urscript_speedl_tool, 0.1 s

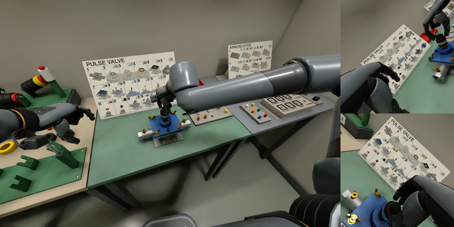R -24 353 385, 1 100 2, -45 -2 89, 35, tips 17 21 123, 26 72 125, 6 72 124, -13 40 65. L -290 316 250, 3 98 19, -10 20 -98, 46, tips 17 -4 124, 27 -89 125, 6 -44 75, -13 -40 66. Base. Head -8 45. Camera 535, 0 71 71, 100 0 0

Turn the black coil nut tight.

speedl(in_tool([-0.004, -0.002, 0.009, 0.00, 0.00, 0.00]), a=5) # right
rq_move(181) # right
set_thumb([-0.002, 0.057, 0.000]) # right
set_index([-0.007, -0.058, 0.000]) # right
set_middle([0.000, -0.050, 0.000]) # right
set_ring([0.000, 0.000, 0.000]) # right
speedl(in_tool([0.000, 0.000, 0.000, 0.00, 0.00, 0.00]), a=5) # left
rq_move(132) # left
set_thumb([0.000, 0.000, 0.000]) # left
set_index([0.000, 0.000, 0.000]) # left
set_middle([0.000, 0.000, 0.000]) # left
set_ring([0.000, 0.000, 0.000]) # left
set_base([0.000, 0.000, 0.00])
set_head([0.00, 0.00])
